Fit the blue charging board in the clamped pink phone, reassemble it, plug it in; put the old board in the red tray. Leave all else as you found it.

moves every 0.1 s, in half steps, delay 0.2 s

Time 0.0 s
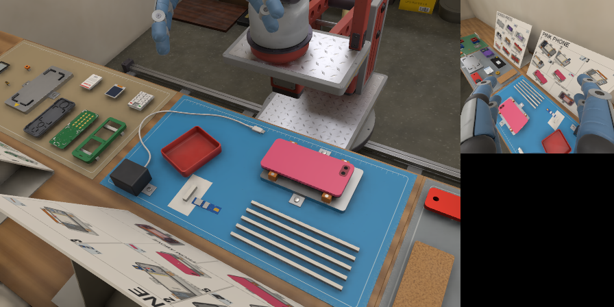C549 R489567361517553417403496477126t518426647i518574647m482574647r482426647e523502489

hold
R506508499507494501500t500504500i500496500m500496500r500504500
R511522499517486504500t500507500i500493500m500493500r500507500
R520540498525480508500t500510500i500490500m500490500r500510500
R527554499528480507500t500510500i500490500m500490500r500510500
R531564500526480509500t500509500i500490500m500490500r500510500
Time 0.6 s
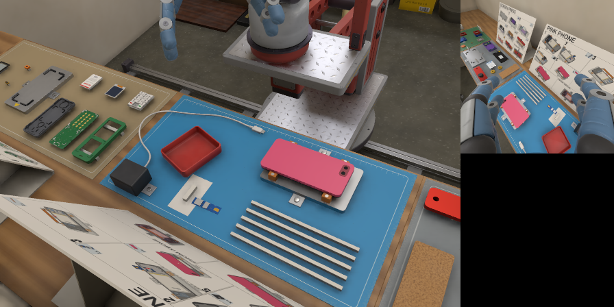C549 R491570361521560423404496471120t518432647i518568647m482568647r482432647e522502488

R534570500526478509500t500506500i500490500m500490500r500510500
R536572501527478512500t500505500i500496500m500496500r500504500
R537574499527478512500t500505500i500496500m500496500r500504500
R538574501525478513500t500500501i500494500m500494500r500506500
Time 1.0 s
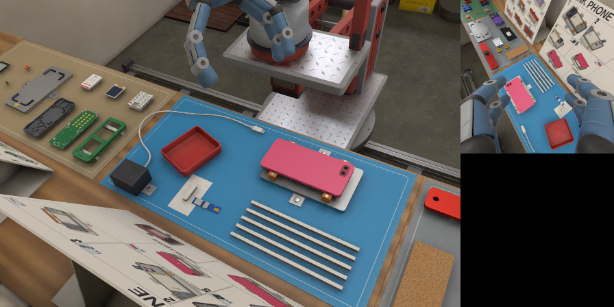C549 R497584362527575439410497456097t518443647i518556647m482556647r482444647e517501480

R537576499525478513500t500512501i500473499m500473499r500527499
R538572501524480515500t500499500i500499500m500499500r500501500
R538574498523480516500t500501499
R540574499523478516500t500500498i500510499m500510499r500490499
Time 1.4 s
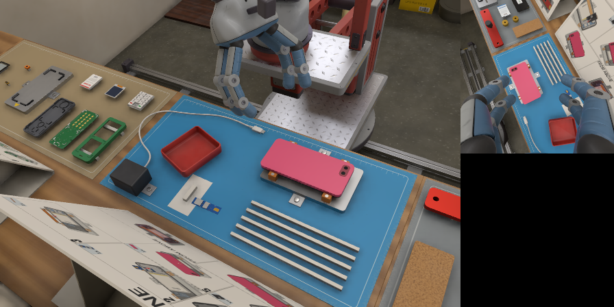C549 R505600362527587458418498442075t518450648i518541647m482541647r482459647e513502469

R538576501523478516500t500500499i500505499m500505499r500495499
R536574501522478518500
R534574500520480519500i500502500m500502500r500498500
R530572499519480518500
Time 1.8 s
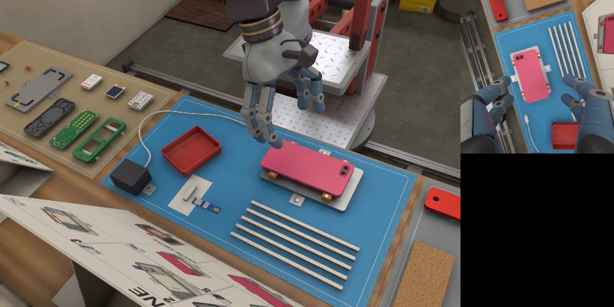C549 R513616363521595477428499430085t518449646i518550647m482550647r482450647e512504456

R524564499518478520500
R514552499518478522500
R510540498518480522500
R504526498513484516500
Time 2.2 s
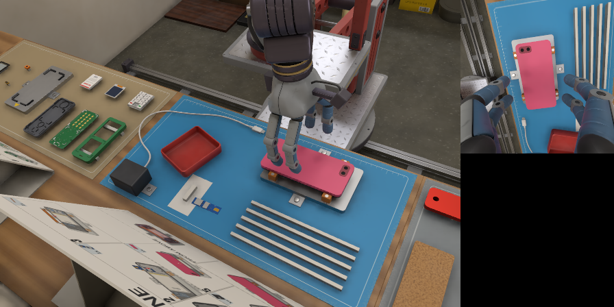C549 R518629363511599491438500421088t518448647i518552647m482552647r482448647e514508442

hold
R500500500500498503500
hold
hold
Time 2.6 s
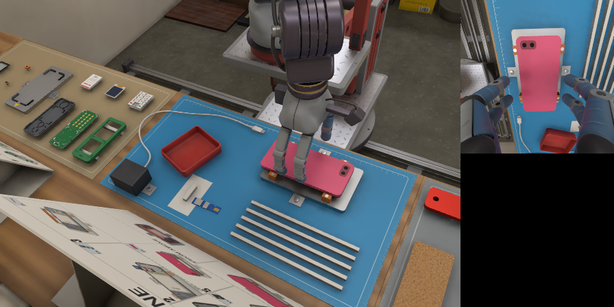C549 R519635363500600500447500415088t518448647i518552647m482552647r482448647e517511434

hold
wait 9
R504516495t500501500i500499500m500499500r500501500
R506530489
R505536491
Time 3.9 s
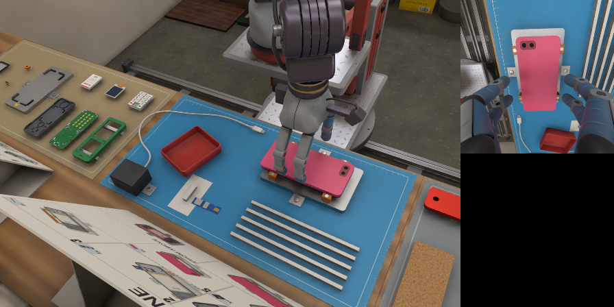C549 R519635363500600500447500415088t518448647i518552647m482552647r482448647e517511434

R502528494500498500500
R501518498
hold
hold
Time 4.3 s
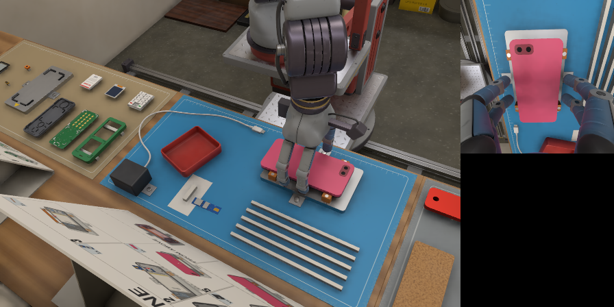C549 R519641361500600500448500415086t518449647i518551647m482551647r482449647e517513429

hold
R500504500t500503500i500496500m500496500r500504500
R500508500t500507500i500493500m500493500r500507500
Rt500510500i500490500m500490500r500510500
R500502500t500510500i500489500m500489500r500511500
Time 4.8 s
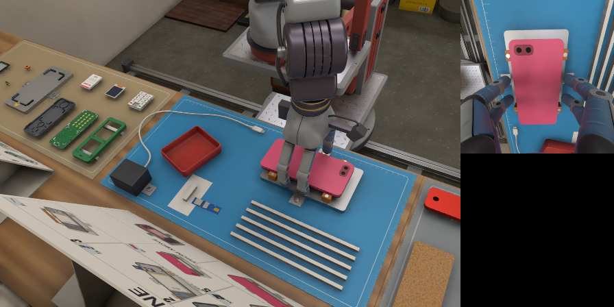C549 R520642361500600500448500415083t518450647i518549647m482549647r482451647e517513429

Rt500497500i500499500m500499500r500501500
Rt500501500i500491500m500491500r500509500
Rt500508499i500482498m500483498r500518498
Rt500514498i500476496m500476496r500525496
Rt500513499
Rt500512499
hold
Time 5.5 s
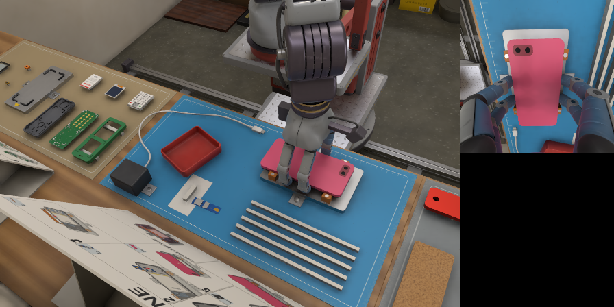C549 R519642361500600500448500415070t518456646i518543646m482543646r482456646e517514428

hold
R499498502
hold
R500496500
R500494500
R500492500
R500492500
R500494500
R500494500
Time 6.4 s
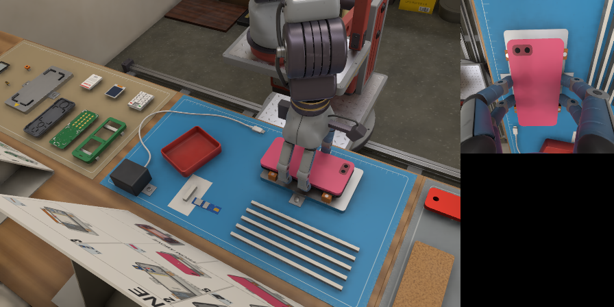C549 R519641361500600500448500415070t518456646i518542646m482542646r482456646e517513429

R500494500
R500492500
R500490500
R500488500
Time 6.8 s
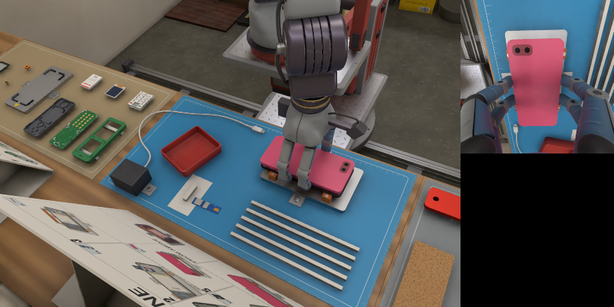C549 R519640361500600500448500415070t518456646i518542646m482542646r482456646e517513429

R500484500
R500482500
R500488500
hold
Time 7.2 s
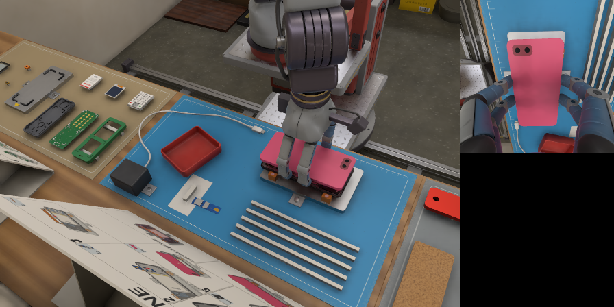C549 R519638361500600500448500415070t518456646i518542646m482542646r482456646e517512431

hold
R494500479
R487500453
R479500425
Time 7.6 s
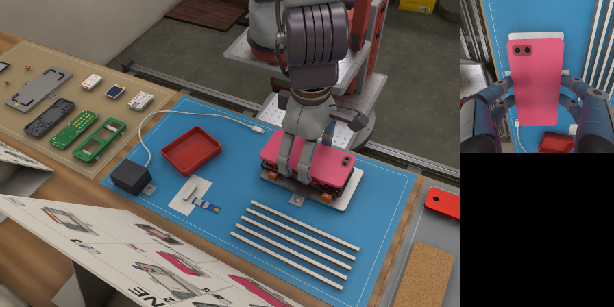C549 R519636361500600500448500415070t518456646i518542646m482542646r482456646e517512432

R474500409
R470502395
R470506392
R472520405
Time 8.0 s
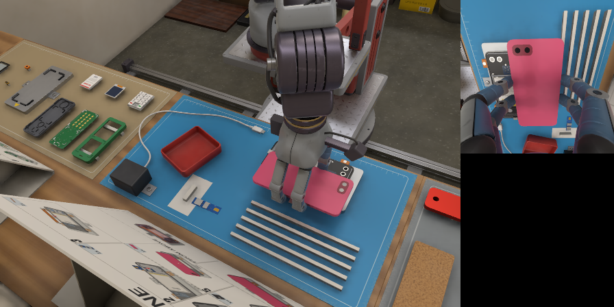C549 R516636348500600500448500415070t518456646i518542646m482542646r482456646e516517423

R480534424
R489542457
R497542485
R500526500
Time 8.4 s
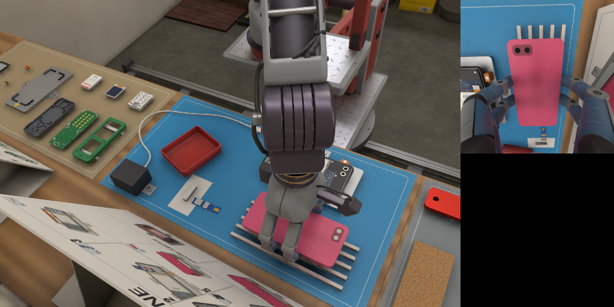C549 R510641327500600501448501415070t518456646i518542646m482542646r482456646e513528408

hold
hold
R500502500
hold
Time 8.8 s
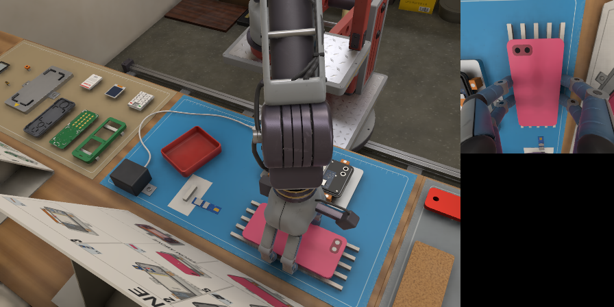C549 R510645326500600500448500415070t518456646i518542646m482542646r482456646e513531404

hold
R500502500
R500506500
R500508500
R500500500
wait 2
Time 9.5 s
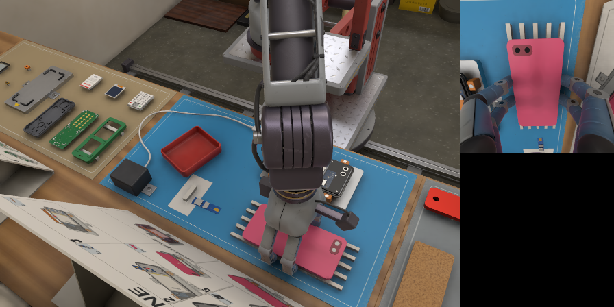C549 R510646326500600500448499415070t518456646i518542646m482542646r482456646e513531404

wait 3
Rt500511499i500479497m500479497r500523497
Rt500505500i500490500m500490500r500511500
Rt500499500i500500501m500500501r500500501
Ri500501500m500501500r500499500
hold
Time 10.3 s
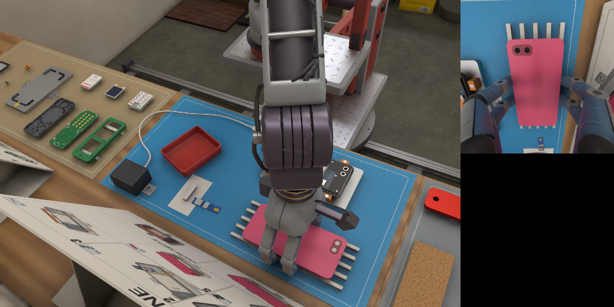C549 R510646326500600500448500415071t518455646i518543647m482543647r482455647e513531404

Rt500499500i500500499m500500499
Ri500501500m500501500r500499500
Rt500495500i500505500m500506500r500495500
Rt500494500i500508500m500508500r500493500
R499500502t500496500i500506500m500506500r500496500
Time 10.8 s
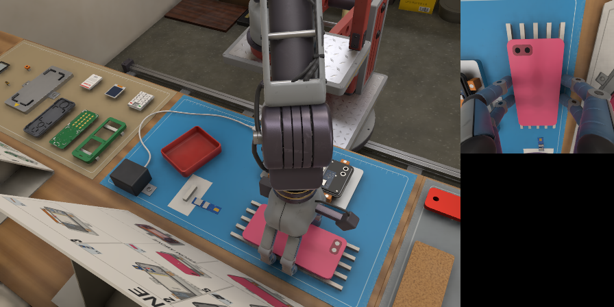C549 R510646326500600500448500415075t518454646i518545646m482545646r482454647e513531404

Rt500499500i500503500m500502500
R500500500
hold
hold
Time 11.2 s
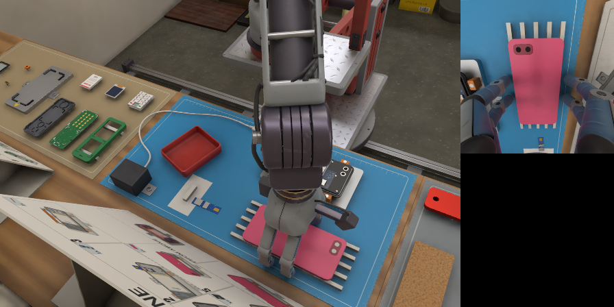C549 R510646326500600500448500415087t518449646i518551646m482551647r482449647e513531404

R500498500
R500488500
R500476500
R500466500
R500466500
R500478500
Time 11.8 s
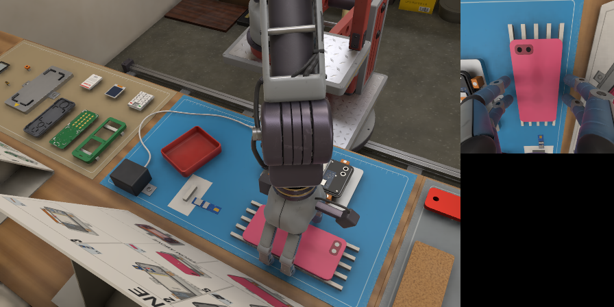C549 R510644326500600500448500415086t518449646i518551646m482551647r482449647e513530405

R500492500
hold
hold
hold
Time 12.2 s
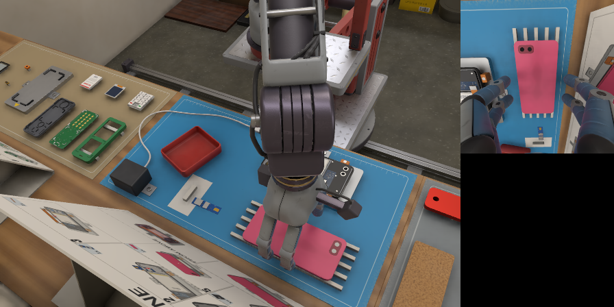C549 R510639326500600500448500415086t518449646i518551646m482551647r482449647e513528407

Rt500496501i500503501m500503501r500497501
Rt500489501i500510501m500511501r500490501
Rt500484502i500517501m500518501r500482501
Rt500485500i500518499m500518499r500482499
Rt500487499m500512499
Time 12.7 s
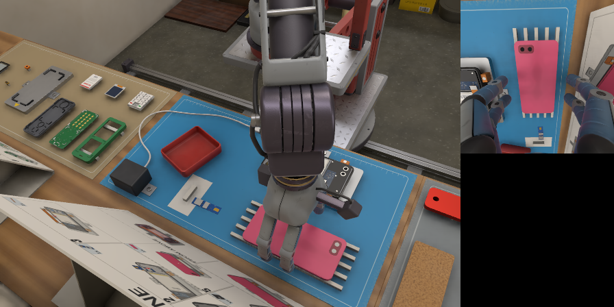C549 R510639326500600500448500415095t518444647i518555647m482555647r482445648e513528407

Ri500506499r500495499
Rt500497499
hold
Rt500502500i500497500m500498500r500502500
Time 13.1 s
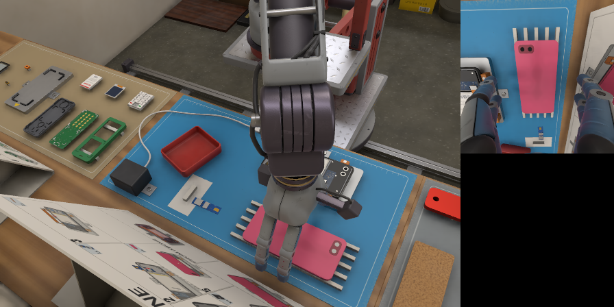C549 R510639326500600500448500415126t518425647i518574646m482574647r482427647e513528407

R500494500t500505500i500494500m500495500r500505500
R500488500500502497500t500508500i500491500m500492500r500508500
R500482503495502493500t500510500i500490500m500490500r500510500
R499482507493500489500t500510500i500490500m500489500r500510500
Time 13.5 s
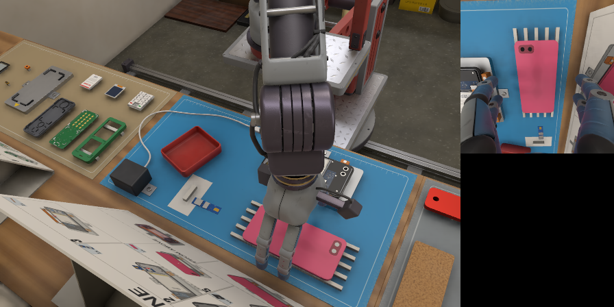C549 R510638326500600500448500415124t518430647i518569647m482570647r482430647e513528407

R499484517493500489500t500508500i500490500m500489500r500510500
R501490524493500489500t500506500i500489500m500490500r500510500
R502492533492500488500t500505500i500489500m500489500r500511500
R502498538493500486500t500506499i500488499m500489499r500511499
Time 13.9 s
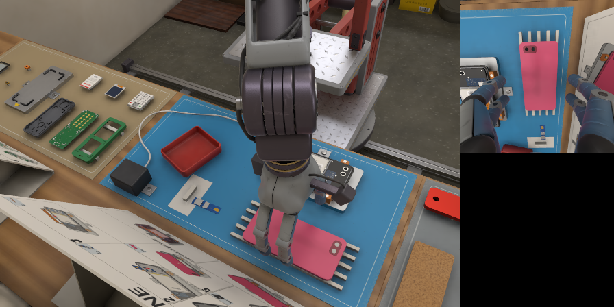C549 R510635328507600496447500415099t518442647i518557647m482557647r482443647e511525411

R503500541493500486500t500507500i500488495m500489497r500511497
R503500544493500489500t500508500i500488490m500490492r500511492
R503500544493500489500t500508499i500489486m500490488r500510488
R503500544493500489500t500508496i500490489m500490487r500510487
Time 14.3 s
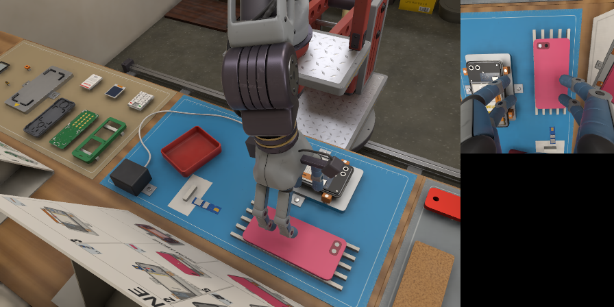C549 R511634336516598490447500415076t518450647i518541644m482543645r482457645e509520418

R503500544493500486500t500509491i500497493m500496493r500504493
R503500544493500486500t500509489i500497498m500496496r500504496
R503500544492500488500t500510488m500497498r500503498
R503500544493500489500t500508494i500499500m500499500r500500499
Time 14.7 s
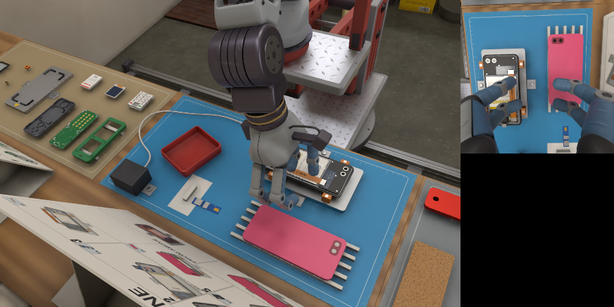C549 R512634345524596485447500415054t518461641i518531631m482533632r482468632e508515426

R502500545493500489500t500502503i500494499m500496498r500504498
R503500544495498488500t500496503i500499500m500499500r500501500
R503500544493500486500t500499497
R504500542492500488500t500503495m500499500
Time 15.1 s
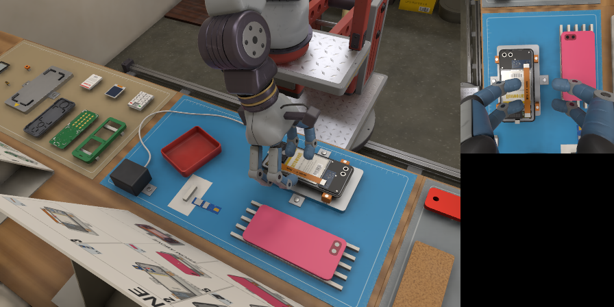C549 R512634353530593481447500415043t518469634i518529631m482530631r482470631e507512433

R501500540493500489500t500504497i500495498m500494498r500506498
R502502535495500488500t500500499i500501500m500499500r500501500
R502504533495500488500t500502499i500501500r500501500
R503506528492500488500t500501499i500503501m500503501r500497501
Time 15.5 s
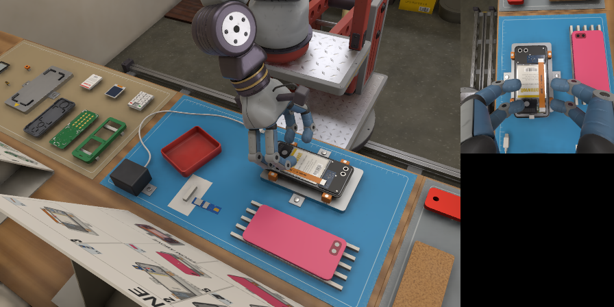C549 R513634362539589476448500415040t518470631i518526630m482526630r482473630e505509439

R502510520492498488500
R500514513493500489500
R499514504496500492500
R500512503
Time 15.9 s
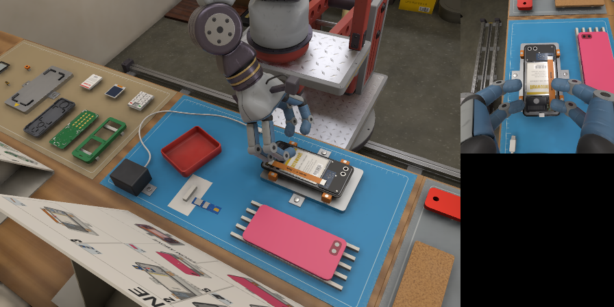C549 R514636367547584471448500415041t518471630i518528631m482528631r482471631e503509441

R500508500
hold
hold
hold
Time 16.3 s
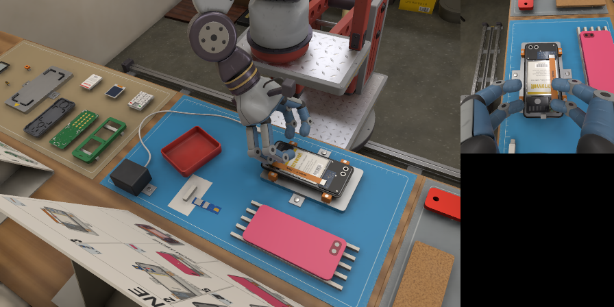C549 R514638368549582470448500415041t518471630i518529631m482529631r482471631e502510438

R500502500
R499508502
R499512502
R499510502
R500508500498500499500
R500508500
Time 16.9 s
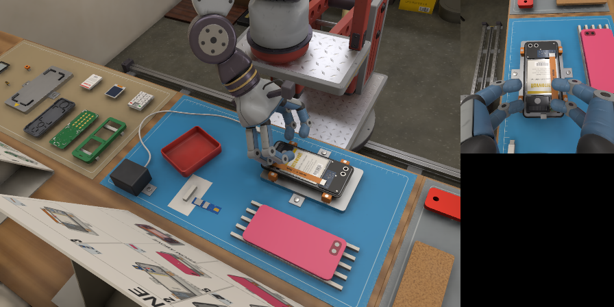C549 R513639368549582470448500415041t518471630i518529631m482529631r482471631e501510437

R500508500
R500500500
hold
hold
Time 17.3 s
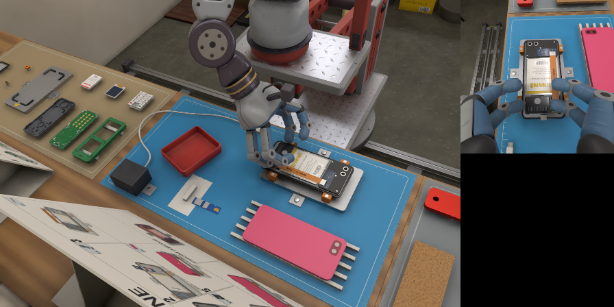C549 R513640368549582470448500415041t518471630i518529631m482528630r482471631e500511436

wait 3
Rt500502500
R500504500t500505500i500496500m500496500r500504500
R500506500t500508500i500493500m500493500r500507500
Rt500510500i500490500m500490500r500510500
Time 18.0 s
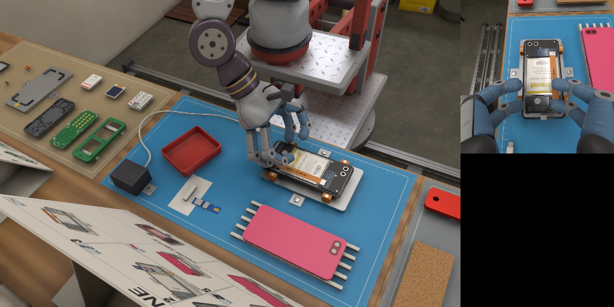C549 R513640368549582470448500415040t518472630i518528631m482529630r482471631e501511436

Rt500506500r500508500
Rt500497499i500498498m500497499r500505497
Rt500499497i500494495m500490495r500512493
Rt500504496i500488493m500484492r500518490
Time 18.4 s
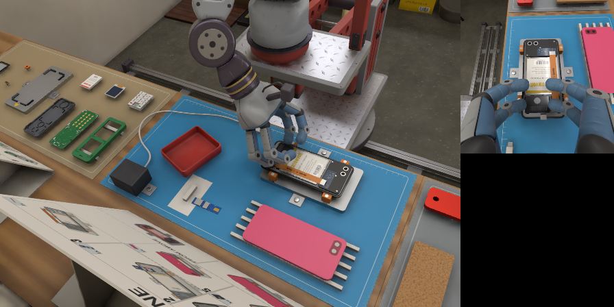C549 R513640368549582470448499415022t518482630i518519631m482525631r482474632e500511436

Rt500507497i500488494m500482492r500520490
Ri500493497m500482492
hold
Ri500500501
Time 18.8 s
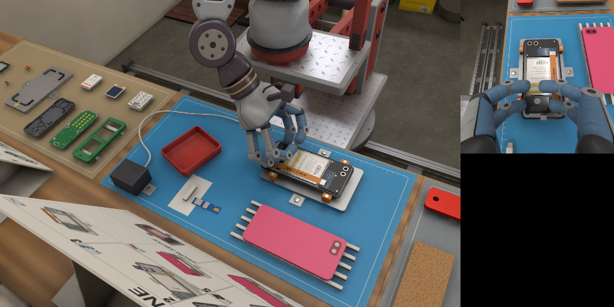C549 R513640368549582470448499415008t518484626i518509624m482525630r482474631e500511436

R500502500t500499500
R500500500t500499500
hold
R500498500
R500496500
R500494500
R500492500r500519490
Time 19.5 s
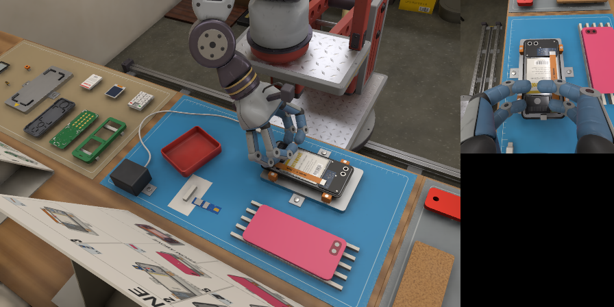C549 R513640368549582470448500415007t518485626i518508624m482525630r482474631e500511436

R500488500
R500486500
hold
R500496500
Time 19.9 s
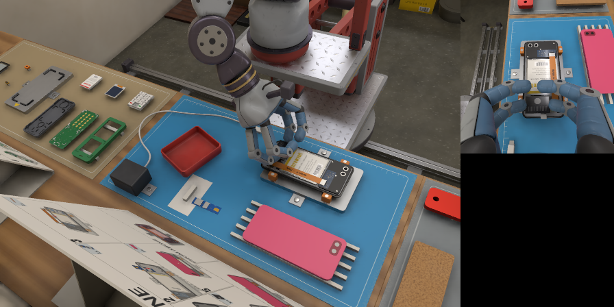C549 R513639368549582470448500415007t518485626i518508624m482525630r482475631e501510438

hold
hold
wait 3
R501496483
R503494461
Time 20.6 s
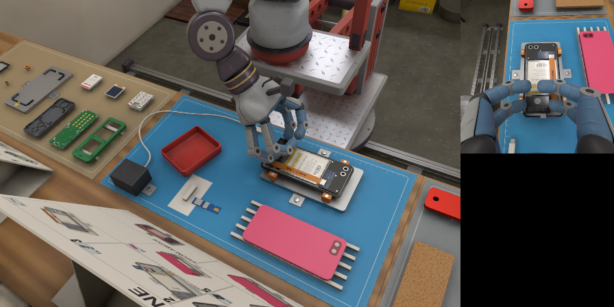C549 R513637368549582470448500415007t518485626i518508624m482525630r482475631e501510439

R507496438
R508498421
R509500407
R510502400
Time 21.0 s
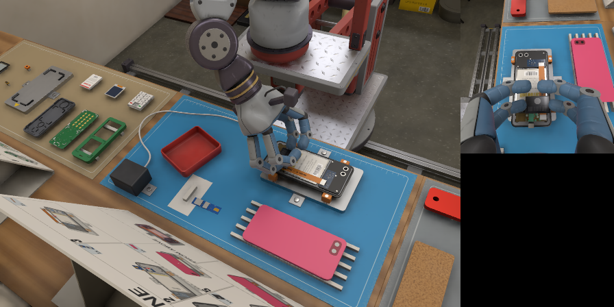C549 R514636359549582470448500415007t518485626i518508624m482525630r482475631e501511435

R511502398
R511502398
R509504407
R508512421
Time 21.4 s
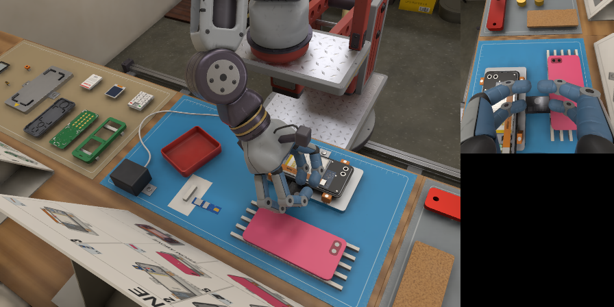C549 R517636338549582470448500415007t518485626i518508624m482525630r482475631e502518423

R505520450
R502528478
R501520496
hold
